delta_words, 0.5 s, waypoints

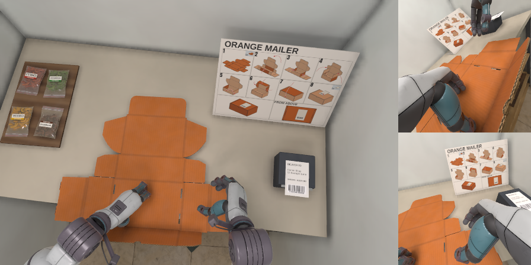R 33 896 85, -57 81 12, 52 24 82, 68, tips 21 14 153, 30 102 154, 6 102 154. L -213 992 59, 1 100 4, -58 4 -81, 82, tips 21 -6 153, 29 -109 155, 6 -108 154. Base. Camera 1895, 0 95 31, 100 0 0

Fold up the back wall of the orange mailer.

R right 34 down 28 away 65 tipnear 22 cw 15 tipleft 18 open 1t500500500i500500500m500500500 L left 1 down 6 near 3 tipaway 11 tipright 1 close 1t500499500i501500500m500498501 B500500500
